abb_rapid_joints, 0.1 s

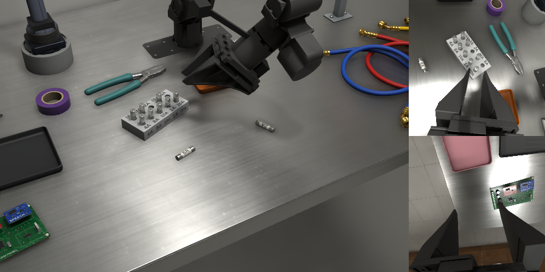R joints 1 27 72 83 89 -3, 397 -296 119, -4 1 -100, -6 100 2, 75. L joints -5 17 116 73 51 53, 284 185 81, -29 -65 -70, -92 39 2, 25. Camera 966 -165 610, -65 37 -66, 48 88 1
T_ROB_R: MoveAbsJ [0.6,26.7,72.4,83.1,89.2,-3.1], vmax, fine, tool0;
T_ROB_R: g_MoveTo 75.0;
T_ROB_L: MoveAbsJ [-4.9,17.0,115.5,73.4,51.3,53.3], vmax, fine, tool0;
T_ROB_L: g_MoveTo 24.5;

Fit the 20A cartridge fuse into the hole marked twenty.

T_ROB_L: MoveAbsJ [-6.8,16.8,112.1,78.5,52.1,51.2], vmax, fine, tool0;
T_ROB_L: g_MoveTo 60.3;
